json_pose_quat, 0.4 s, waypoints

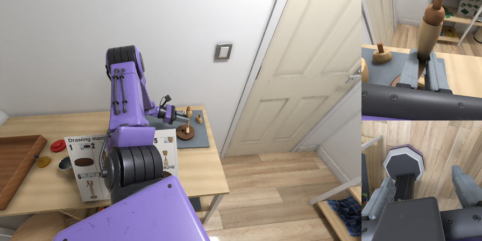R 435 -300 371, 0 0 -100, 0 -100 0, 94. L 380 554 141, 83 -43 -35, -46 -89 0, 16. Base. Head 62 47. Camera 88 71 721, 32 61 -73, 88 -47 0
{"right": {"position": [0.435, -0.300, 0.371], "rotation": [0.000, 1.000, 0.000, 0.000], "gripper": 0.094}, "left": {"position": [0.380, 0.554, 0.141], "rotation": [0.136, 0.798, -0.194, 0.554], "gripper": 0.016}, "base": [0.000, 0.000, 0.000], "head": [1.082, 0.813]}

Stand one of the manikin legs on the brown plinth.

{"left": {"position": [0.381, 0.554, 0.131], "gripper": 0.000}}
